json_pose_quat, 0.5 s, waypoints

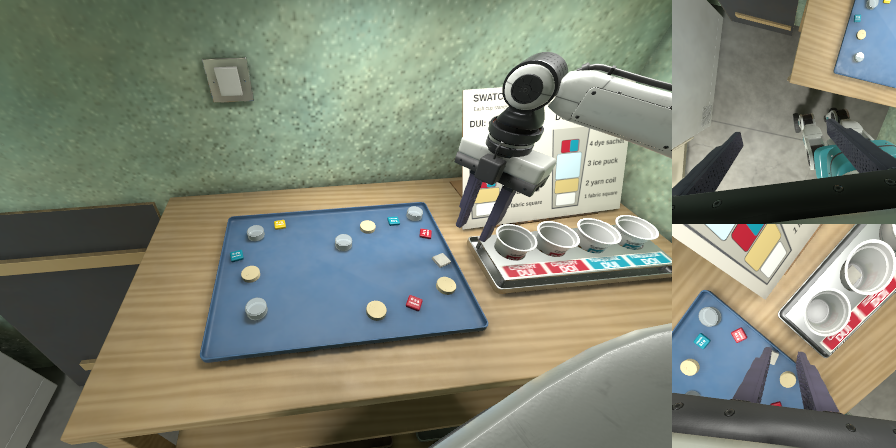R 386 -463 100, -1 0 -100, -98 -21 1, 38. L 342 278 426, 0 0 -100, 0 -100 0, 128. Base. Head -28 43. Camera 143 -39 493, 65 -34 -68, -47 -88 0
{"right": {"position": [0.386, -0.463, 0.100], "rotation": [0.004, 0.776, -0.630, -0.001], "gripper": 0.038}, "left": {"position": [0.342, 0.278, 0.426], "rotation": [0.000, 1.000, 0.001, 0.001], "gripper": 0.128}, "base": [0.000, 0.000, 0.000], "head": [-0.489, 0.751]}

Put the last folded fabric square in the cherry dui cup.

{"right": {"position": [0.403, -0.417, 0.063], "rotation": [0.001, 0.691, -0.723, -0.002]}, "head": [-0.488, 0.751]}
